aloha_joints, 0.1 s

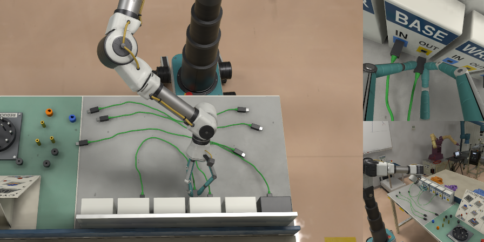R joints 77 25 -112 79 -142 58 6, 687 -133 52, 60 -15 -78, -24 -97 0, 8, tips 0 -20 197, 7 2 201, 2 3 198. Torso joints 496. Base. Camera 1171 -298 1753, -40 8 -91, 11 99 4
[1.351, 0.441, -1.948, 1.387, -2.486, 1.008, 0.104, 0.05, 0.000, -0.020, 0.197, 0.007, 0.002, 0.201, 0.002, 0.003, 0.198, 0.496, 0.000, 0.000, 0.000]

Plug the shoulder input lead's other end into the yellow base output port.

[1.345, 0.436, -1.943, 1.381, -2.506, 1.013, 0.129, 0.39, 0.000, 0.017, 0.181, -0.046, -0.026, 0.163, 0.045, -0.026, 0.165, 0.496, 0.000, 0.000, 0.000]
